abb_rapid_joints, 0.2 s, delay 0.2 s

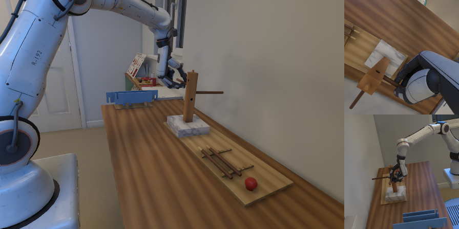R joints -34 26 72 -36 84 -160, 682 301 228, 80 -11 -59, -59 8 -81, 9, tips 22 50 177, 34 80 179, 9 81 178, -14 61 79, -31 60 72. Torso joints 373. Base. Camera 230 -439 404, 44 81 -38, 89 -45 6
MoveAbsJ [-34.2,25.6,71.5,-35.9,83.6,-159.6], vmax, fine, tool0;
g_MoveTo 8.9;
Set_thumb [21.6,50.4,177.1];
Set_index [34.3,80.1,178.6];
Set_middle [8.6,80.9,177.9];
Set_ring [-14.0,60.9,79.1];
Set_little [-31.1,59.6,71.7];
Set_torso [372.6];
Set_base [0.0,0.0,0.0];

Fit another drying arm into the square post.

MoveAbsJ [-35.3,22.6,73.8,-36.1,84.3,-158.8], vmax, fine, tool0;
g_MoveTo 15.1;
Set_thumb [22.4,47.0,177.2];
Set_index [34.4,84.2,178.6];
Set_middle [8.6,83.5,177.8];
Set_ring [-14.3,60.5,79.5];
Set_little [-30.5,59.6,71.7];
Set_base [-0.1,0.0,0.0];
